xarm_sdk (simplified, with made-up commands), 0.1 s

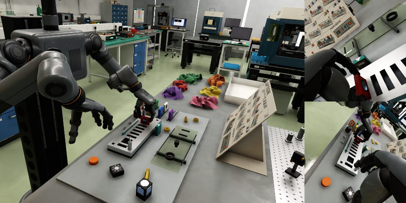R 484 -265 185, -1 -1 -100, 11 99 -1, 96, tips 17 -13 122, 29 106 123, 6 107 125, -18 107 121. L 495 110 72, 1 3 -100, -98 -18 -2, 24, tips 17 -19 123, 26 -72 125, 6 -45 64, -14 -43 56. Base. Camera 888 -692 545, -38 83 -40, 89 44 7
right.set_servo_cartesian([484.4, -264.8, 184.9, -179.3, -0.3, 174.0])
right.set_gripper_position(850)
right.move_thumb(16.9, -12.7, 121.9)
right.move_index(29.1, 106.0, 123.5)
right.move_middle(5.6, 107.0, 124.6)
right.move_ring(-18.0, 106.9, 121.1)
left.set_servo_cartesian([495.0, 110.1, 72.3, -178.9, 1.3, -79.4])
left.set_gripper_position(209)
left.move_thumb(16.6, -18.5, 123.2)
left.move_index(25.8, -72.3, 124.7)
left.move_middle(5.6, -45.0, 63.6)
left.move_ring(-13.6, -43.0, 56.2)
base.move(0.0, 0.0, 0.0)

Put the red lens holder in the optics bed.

right.set_servo_cartesian([484.4, -264.7, 184.9, -179.3, -0.3, 174.0])
right.move_thumb(16.8, -12.7, 121.9)
right.move_index(29.1, 105.9, 123.5)
right.move_ring(-18.0, 106.8, 121.1)
left.set_servo_cartesian([494.6, 110.1, 67.3, -179.0, 1.3, -79.5])
left.set_gripper_position(80)
left.move_thumb(17.6, -23.6, 122.2)
left.move_index(25.8, -67.3, 123.7)
left.move_middle(5.6, -44.5, 64.2)
left.move_ring(-13.5, -43.1, 56.2)
